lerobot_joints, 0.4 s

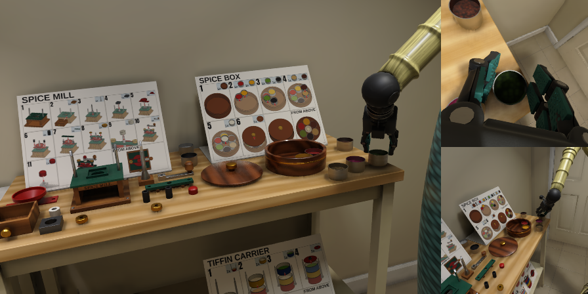R joints 155 46 10 141 70 72 142, 532 -426 64, 28 -54 -80, -90 -43 -2, 53. Torso joints 585. Camera -13 548 426, 77 -56 -31, -61 -79 -7
{"j1.pos": 155.1, "j2.pos": 45.7, "j3.pos": 9.6, "j4.pos": 140.8, "j5.pos": 70.4, "j6.pos": 72.2, "j7.pos": 141.5, "grip.pos": 47, "t1.pos": 585.4}

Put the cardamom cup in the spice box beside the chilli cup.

{"j1.pos": 154.4, "j2.pos": 40.3, "j3.pos": 17.0, "j4.pos": 135.4, "j5.pos": 81.7, "j6.pos": 73.2, "j7.pos": 139.4, "grip.pos": 42, "t1.pos": 585.3}
